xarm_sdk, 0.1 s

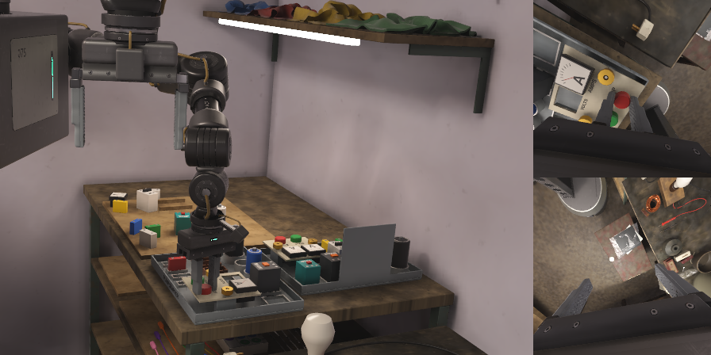R 458 -477 449, 1 0 -100, 97 26 1, 110. L 489 -32 62, 0 0 -100, -72 -70 0, 26. Camera 698 -1308 628, -8 97 -25, 99 9 7
right.set_servo_cartesian([457.9, -477.1, 448.9, 179.7, 0.1, 105.1])
right.set_gripper_position(850)
left.set_servo_cartesian([489.0, -31.6, 62.1, -179.9, -0.2, -45.7])
left.set_gripper_position(202)

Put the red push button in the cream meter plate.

right.set_servo_cartesian([460.7, -477.3, 447.8, 179.8, 0.1, 105.1])
left.set_servo_cartesian([488.8, -30.5, 53.0, -179.9, -0.1, -45.8])
left.set_gripper_position(115)
